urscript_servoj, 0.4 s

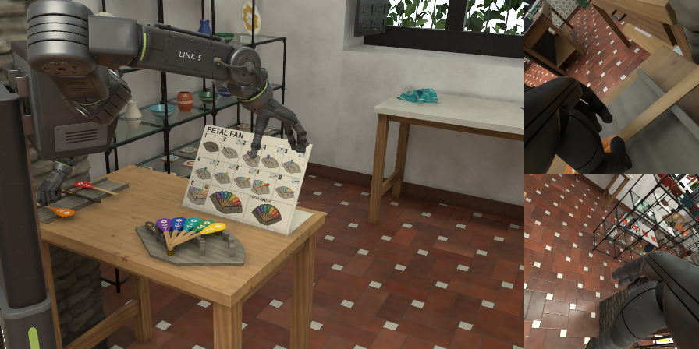R joints 45 131 -49 128 112 -40 5, 335 -450 1300, 0 0 -100, 100 0 0, 81, tips 13 -10 103, 18 89 104, 3 90 105, -11 90 102, -24 88 86. L joints -41 78 -24 87 -83 60 15, 67 493 871, 0 -1 -100, 89 45 0, 11, tips 15 -23 90, 14 -56 91, 5 -37 62, -8 -34 55, -18 -33 50. Torso joints 928. Base. Camera -235 -1300 1639, 50 79 -36, 85 -53 2
servoj([0.7874, 2.2939, -0.8584, 2.2283, 1.9462, -0.6897, 0.0959]) # right
rq_move(0) # right
set_thumb([0.013, -0.010, 0.103]) # right
set_index([0.018, 0.089, 0.104]) # right
set_middle([0.003, 0.090, 0.105]) # right
set_ring([-0.011, 0.090, 0.102]) # right
set_little([-0.024, 0.088, 0.086]) # right
servoj([-0.7191, 1.3653, -0.4177, 1.5234, -1.4556, 1.0396, 0.2556]) # left
rq_move(221) # left
set_thumb([0.015, -0.023, 0.090]) # left
set_index([0.014, -0.056, 0.091]) # left
set_middle([0.005, -0.037, 0.062]) # left
set_ring([-0.008, -0.034, 0.055]) # left
set_little([-0.018, -0.033, 0.050]) # left
set_torso([0.928])
set_base([0.000, 0.000, 0.0000])

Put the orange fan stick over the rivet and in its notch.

servoj([-0.6414, 1.2890, -0.4413, 1.4663, -1.5185, 1.0937, 0.2576]) # left
rq_move(220) # left
set_index([0.014, -0.055, 0.091]) # left
set_base([0.000, 0.000, 0.0001])
